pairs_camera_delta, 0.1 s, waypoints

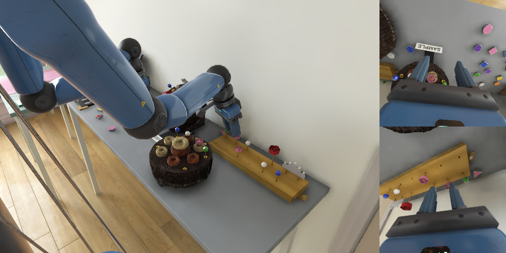R 154 12 914, 31 72 62, -43 -48 77, 33. L -187 -81 1004, 7 81 58, -64 -41 65, 63. Camera 620, -2 -84 -54

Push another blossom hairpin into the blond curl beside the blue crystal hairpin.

R: position x=+26 y=+8 z=+41 rotation rx=+0.6 ry=+3.5 rz=+1.0 | L: position x=+0 y=+0 z=-1 rotation rx=+0.0 ry=-0.3 rz=-0.1
